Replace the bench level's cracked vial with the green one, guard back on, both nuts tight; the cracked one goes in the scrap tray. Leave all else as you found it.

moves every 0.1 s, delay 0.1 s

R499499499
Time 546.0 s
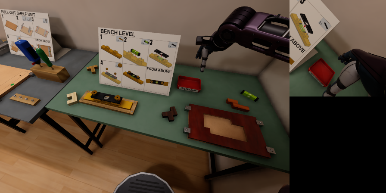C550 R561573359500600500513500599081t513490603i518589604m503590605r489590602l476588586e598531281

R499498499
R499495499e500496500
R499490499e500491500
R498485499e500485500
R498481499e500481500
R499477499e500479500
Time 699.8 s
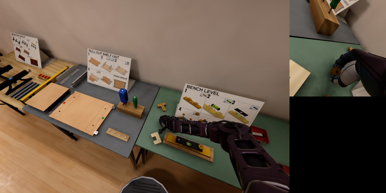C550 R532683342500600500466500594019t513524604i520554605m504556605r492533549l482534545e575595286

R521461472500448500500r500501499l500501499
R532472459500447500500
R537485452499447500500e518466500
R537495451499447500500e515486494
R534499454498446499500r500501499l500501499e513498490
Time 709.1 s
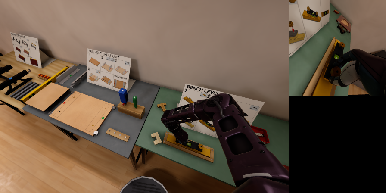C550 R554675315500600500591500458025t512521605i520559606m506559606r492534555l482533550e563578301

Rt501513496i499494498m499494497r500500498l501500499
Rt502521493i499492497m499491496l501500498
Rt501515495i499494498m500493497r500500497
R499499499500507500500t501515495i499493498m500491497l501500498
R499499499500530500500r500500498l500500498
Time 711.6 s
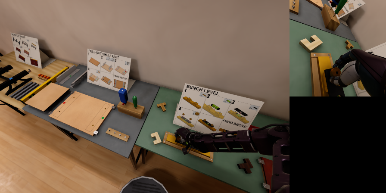C550 R552675315499600500472499596020t511521605i520552605m505555605r492536547l482535543e599580275

R500500501500560499500t501514496i499498499m500494498
R500500500500547499500t502519494i499494498m500491496e479521508
R500500500500535499500t502520494
R498500500500528499500i499493498m499490496e480498524
R498500499500527499500t502521493e472481541
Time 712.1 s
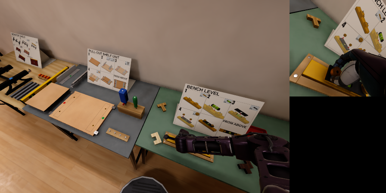C550 R553675315499600500558501581020t511523604i520554605m506556605r492536547l482535543e591592275

R500499500500522499500t501510497i499496499m500494498e474476540
Rt500499500i500499500m501499500
Rt500497500i500502500m501501500
Rt500497500i500503500m500502500
R500500499500500500500
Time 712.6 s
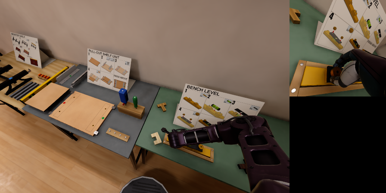C550 R553675315500600500579500561024t511521605i520556605m506558605r492536547l482535543e583586287

hold
R498499500500487500500t501496500i500504500m500503500r500500501l500500501
R498499500500463500500t501497500i500504500r500498505l500499503e520493489
R499500499500444500500i500504500m499503500r500499504e535495472
R499500498500436500500r500499503l501498505e542498459
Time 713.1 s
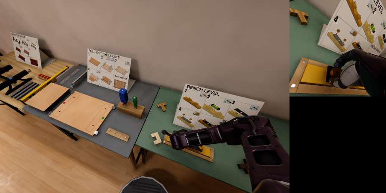C550 R553675315500600500565500576031t512517604i520560605m506561605r492535548l482535544e586585286

R500499499501434500500r500498503l500500503
R500499500501433500500r500498503e523479486
R498499500500434500500l500500501
R498499500500435500500l500500501
R499499499500434501500r500501502l501499502
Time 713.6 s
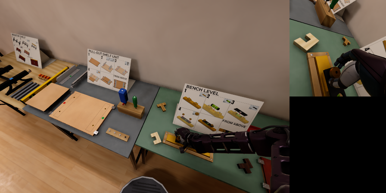C550 R552675316501600500451500587033t512516604i520562605m505562605r492533554l482534549e600578276

R501500498499434500500r500501501l500500501
R501500498499434499500
R500500499499434500500r500500501
R499499500499434500500l500499500
R499499500499435500500
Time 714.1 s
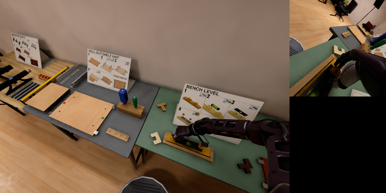C550 R553675315500600501400500504034t512516605i520562605m505562605r492533555l482533550e594580281

R499499500500435500500
R499500499500434500500
R498500499499435499500
R498499499499435499500
R498499500500435499500
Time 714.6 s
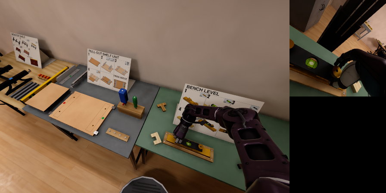C550 R553675315499600501453500411034t512516605i520562605m505562605r492533556l482532550e574584293

R499499500500435499500
R499499499500434499500
R499499499500434499500
R499499499500434499500t500505500i500496500m500495500e492488508
R498499499500435499500e500492503
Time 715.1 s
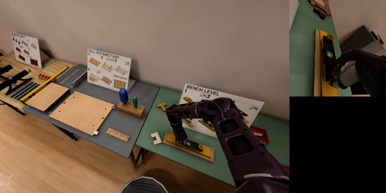C550 R554675315500600500560500420034t512516605i520562605m505562605r492533556l482532550e562580300

R498499499500448500500t500505500i500496500m500495500e506496500
R498500499500473500500t500505500i500496500m500495500
Ri500496500
Rt500501500i500498501m500499500
Rt501508498i499498499m500496498r500501499
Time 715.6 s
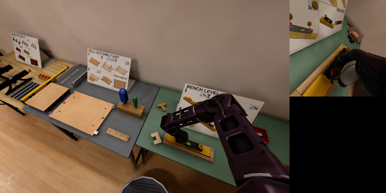C550 R553675315500600500597500477023t512521605i520556605m505556606r492533556l482532550e563577301

R498499500500504500500t502517495i499494498m500492497r500500497l501501498
R499500500500525500500t503523492i499490496m500489495
R499500500500548500500t502521493i499490497
R499499499500562500500t503521492i498489497m500488495r500500498l501500498
R499499499500565500500t504521493r500500498e504510494
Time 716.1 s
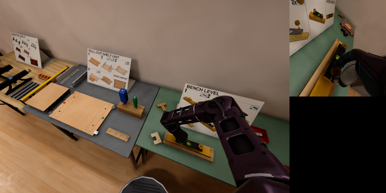C550 R553675315500600500585500447020t511524604i520556605m505556605r492533553l482533548e564580300

R499499500500566500500r500500498l500500498
R498499500501565500500r500500498l500500498
R499499499501565500500
R499500499500564500500r500500498l500500498
R499500500500565500500
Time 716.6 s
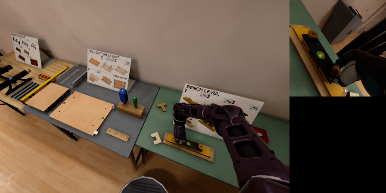C550 R553675315500600500478500402020t513524604i520556605m506556605r492533550l482533545e573586293

R498500499500565500500
R499499499501565500500t501519493i499490497m499490496r500501499l500501499
R499499500501565501500t501517494i499491497m499491497
R498499500501565501500t500515496i499493498m499493498
R498499500500564500500t501517495i499492498m500492498r499501499l500501499
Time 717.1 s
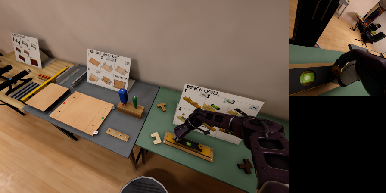C550 R553675315501600500406501467020t513523604i520556605m505555605r492534548l482534543e590585282

R498500500500564500500t501517495m500493498
R496499501501565501500t502520494m500492497
R496499502502566502500t503522493i498492498m500491497r500501499e500479512
R498499502501565501500e499498503
R499500501500565499500t504522493i499496498m500494497r500501499e502522484
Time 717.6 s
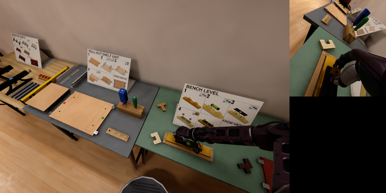C550 R552675316498600501438499578020t511521605i520553605m505553605r491535547l482535543e598577277

R499500500499565499500t504520494i499497499m499496498e498534480
R499500500499564499500t504517495r500501500
R499500501500562499500e479531502
R498500501500551499500t504519494i499493498m500492497e477522510
R498500501500539499500t504520494i499492498
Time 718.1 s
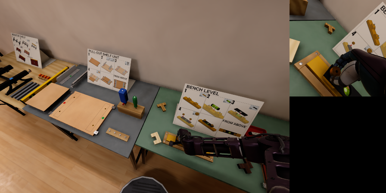C550 R553675315499600500532500595020t512522604i520555605m505555605r492536547l482535542e595589273

R497501501500532500500t504521493i499491497m500491496e477500525
R497501501500530500500t503520494i499492498e470481543
R498500502500521499500t501508498i499496499m500496499e473478540
Rt500499500i499500500m500500501
R499499501500503499500t500497500i500502500m500502500
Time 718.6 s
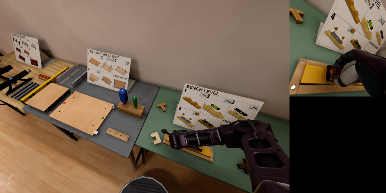C550 R553675315500600500578500563020t512523604i520556605m505555605r492536547l482535542e583587286

Rt501497500i500503500m500502500
Ri500502500
R498500501500499500500m500502500
R498500501500482500500t500497500i500503500m500505500r500500502l500499501
R499501500500458500500t500497500r500500503l500498504e524493485
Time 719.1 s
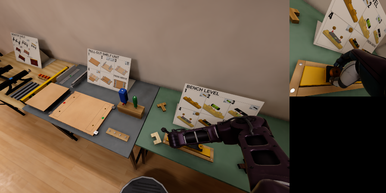C550 R553675315500600500578500562027t512519604i520559605m505558606r492536547l482535542e583586287

R499500499499441500500i500503500r500499503l500499503e538495468
R500500498500435500500t501499500r500498506l501499505e542496459
R500498499501434500500m501500500
R499499500501434500500l501499503e521478489
R498499500500434501500r500500502
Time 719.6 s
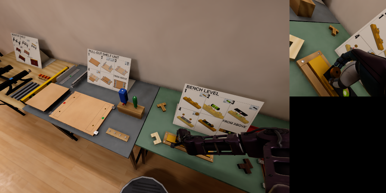C550 R553675316501600500490500599033t513517604i520562605m505562606r492534554l482533548e598581276

R499500500500433501500l500500501
R500500499500434500500l500500501
R501499499500434500500
R501499499499434499500
R500500499499435499500
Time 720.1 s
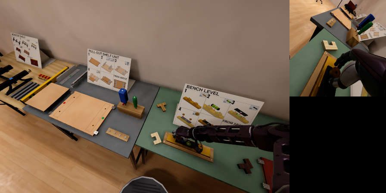C550 R552675315500600501409500542033t513516605i520562605m506562606r492534555l482533550e598578277

R499500500499435500500
R498499500499435500500
R499499500499434500500
R499499500500435499500
R499499499500435499500
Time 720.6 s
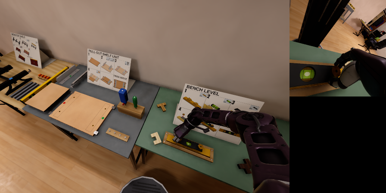C550 R553675315500600501422500437033t513516605i520562605m506562606r492534555l482533550e582583289

R498499500500435499500
R498499500499434499500
R498499500500434499500
R499499499500435499500
R499499500500434499500t500503500i500498500m500497500e487488510
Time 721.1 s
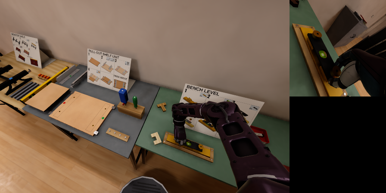C550 R553675315499600501533501406033t513516605i520562605m506562606r492534555l482533550e564581299

R499500499500434499500t500505500i500496500m500494500e493490507
R498500499500435500500t500505500i500496500e500492503
R498499499500453500500t500505500i500496500m500494500e504497500
R498499499500477500500t500504500i500496500
Rt499501500i500498500m500498499
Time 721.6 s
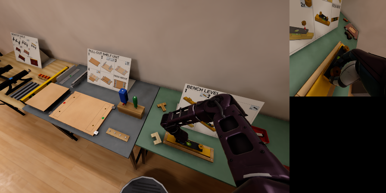C550 R553675315500600500597500475023t514521605i520557605m506556606r492534555l482533550e564578301

Rt499509497i500497499m499494497r500500499l500500499
R498500500t500518494i499494498m499491496r500500497l500500498
R498500500500508499500t501523492i499491497m499488495l501500498
R499499500500530499500t500521493l501500498
R499499499500552500500r500500498l501501498
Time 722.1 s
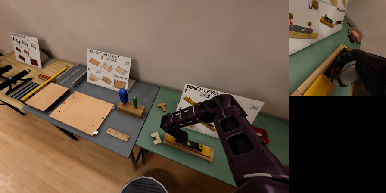C550 R553675315500600500597500474020t514523604i520555605m505556605r492534553l482533548e563578301

R499499499500563500500t500514496i499494499m500490497r500500498e503512494
R499499499500565500500t501516495i499493498m500489496r500500498l500500498
R498499499501564500500t502519494m500488495r500500498l500500498
R498500499501565500500t502520493i499491497m500486494r500500498e517509489
R498500499500565500500r500500498l500501498
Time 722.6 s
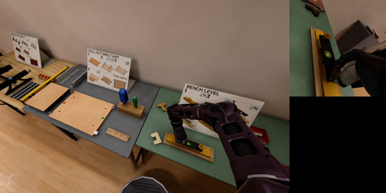C550 R553675315500600500518500402019t513524604i520555605m505556606r492534550l482533545e567585296

R497499499500564500500r500501498
R498499500501564501500m499487495
R498500500501564501500t500516495i498494498m499490496l500501499
R498500500501564500500t499515496i498495499r499501499
R498499501500564500500t499517495i498493498m500489496
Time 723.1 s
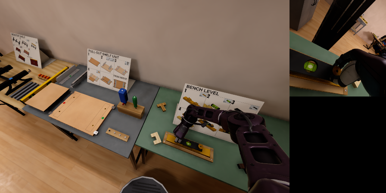C550 R553675315500600500419500441019t515523604i520555605m505555605r492535548l482534543e586585285

R498499501500564500500t499518494
R498500501501565500500t498515496i499495499m500492497
R498500502501565500500t499517495i499495499m499491497
R497499502501566501500t499520493i499494498m499490496
R497499503501566502500t501522492i499493498m499489496e499483511
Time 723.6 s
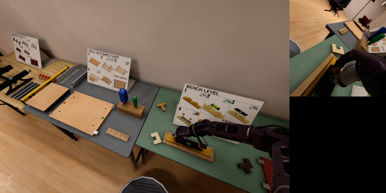C550 R553675315501600499407501536020t513522605i519554605m506555605r491536547l482535543e599580276

R499499503501566501500t501523492e500504498
R500500502500565499500i500496499m500491496e501523485
R501500501499565498500t502523493
R501500501500564499500
R500500501500561499500t503520494i499496499e478528505
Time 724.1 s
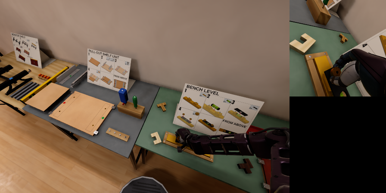C550 R553675315499600500494500600019t512522604i520553605m506555606r491536547l482535543e598583275

R500500500500552499500t503518494i499496499m499490496e476521511
R499500500500543499500t502517495i499496499m499490496e475511518
R498501500499538499500t502515496i499497499m499492497e469491536
R499500500500527499500t500507499i500498500m500496499e471482538
R500499500500513499500t500499500i500499500m501500500
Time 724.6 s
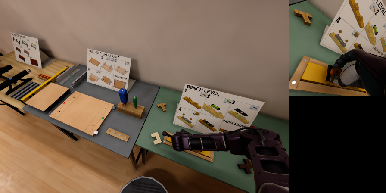C550 R553675315499600500576501565020t513523604i520555605m505556606r491536547l482535543e583588286

Rt500497500i500502500m501502500
Rt500497500i500503500m500503500
hold
R498500500500499500500i500502500m500502500
R498500500500482500500t500497500i500504500m500504500r500499503l500498502
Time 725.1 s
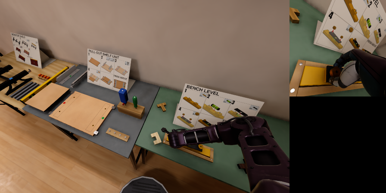C550 R553675315500600500580500561027t512519605i520557605m506559606r491536547l482535543e582587287

R498500500500458500500i500504500l500498504e524493485
R499500499500441500500m499502499r501497504l501498505e538496468
R500500498500435500500i500502500r500499505l500500502e542496460
R500499499501434500500l500500501
R499498500501434500500l500500501e521478489
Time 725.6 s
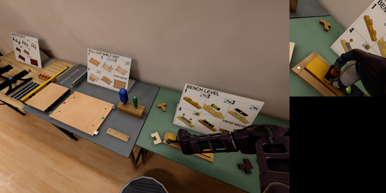C550 R553676315500600499512501599033t512516605i520562605m505562605r492533553l482533547e597583275

R498499500500434500500r500500502l501499502
R499499500500434501500l501500501
R500499500500434501500l501500501
R501499499500435500500l500500501
R500500499499435499500t500501500l500500501
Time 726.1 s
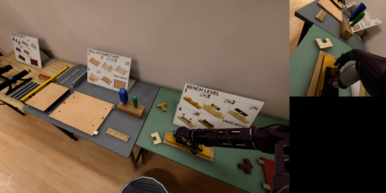C550 R553675315500600501422499562033t512516605i520562605m505562605r492533555l482532549e600578276

R500500499499434499500
R499499500499435500500
R499499500499435500500
R499499500499435500500
R499499500500435499500
